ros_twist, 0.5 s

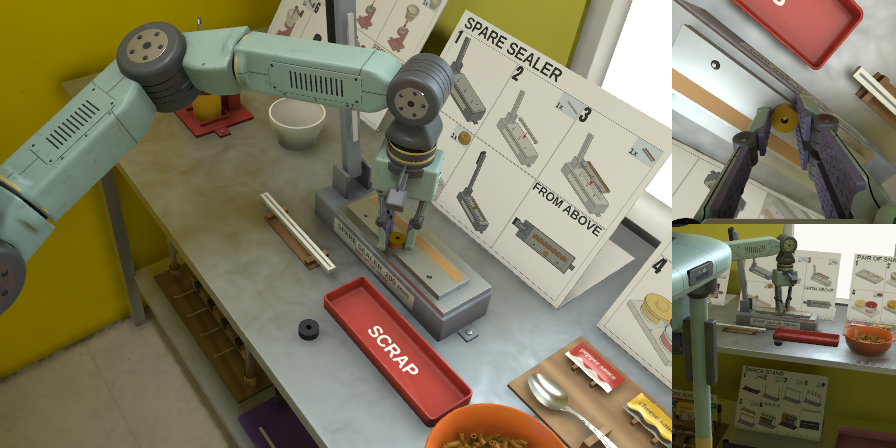R 769 -185 874, 0 0 -100, -64 77 0, 23. Camera 275 -727 1574, 42 59 -69, 84 -54 5

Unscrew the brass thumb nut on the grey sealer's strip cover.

twist: {linear: {x: 0.001, y: 0.000, z: 0.000}, angular: {x: 0.00, y: 0.00, z: 2.08}}
gripper: {position: 0.013}
